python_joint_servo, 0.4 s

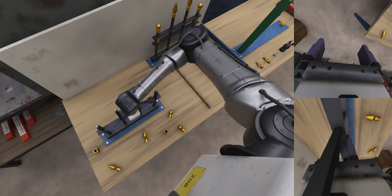R joints 67 35 -103 118 55 -78 12, 385 -113 190, 9 -2 -100, -98 20 -9, 25. L joints -23 59 18 126 62 -100 23, 304 461 272, 0 0 -100, 0 -100 0, 94. Torso joints 507. Base. Head -45 69. Camera 200 -40 851, 26 -26 -93, -71 -71 0
right.servo_j([1.166, 0.607, -1.799, 2.057, 0.957, -1.362, 0.203])
right.gripper.move(0.025)
left.servo_j([-0.406, 1.035, 0.308, 2.203, 1.087, -1.739, 0.400])
left.gripper.move(0.094)
torso.move(0.507)
base.move(0.000, 0.000, 0.000)
head.move(-0.783, 1.196)

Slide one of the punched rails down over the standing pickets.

right.servo_j([1.166, 0.608, -1.799, 2.056, 0.957, -1.361, 0.201])
right.gripper.move(0.045)
head.move(-0.780, 1.196)
